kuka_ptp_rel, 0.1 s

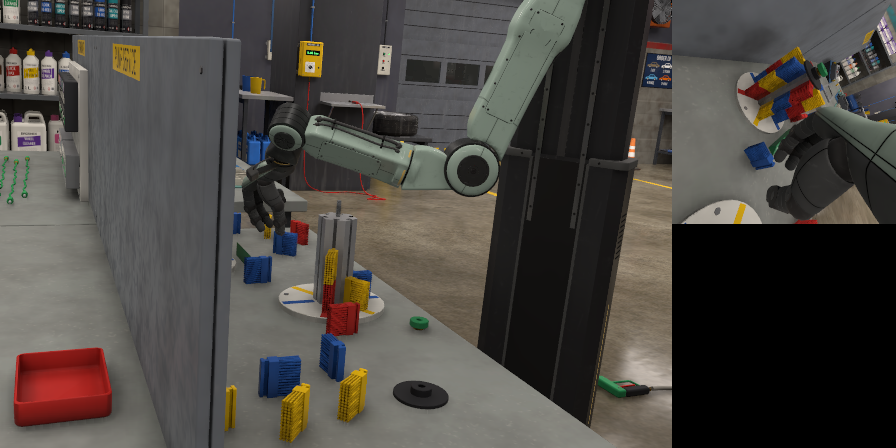R joints 60 13 92 -39 -89 35, 217 -504 158, -33 10 -94, -29 -96 1, 33, tips 20 30 148, 31 82 150, 8 83 150, -14 48 79. Torso joints 785. Base. Camera 1390 373 510, -83 -51 -23, -54 84 7

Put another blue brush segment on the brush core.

PTP_REL {A1 1.01, A2 1.53, A3 -3.09, A4 -0.22, A5 0.88, A6 1.32}
GRIP(33.3)
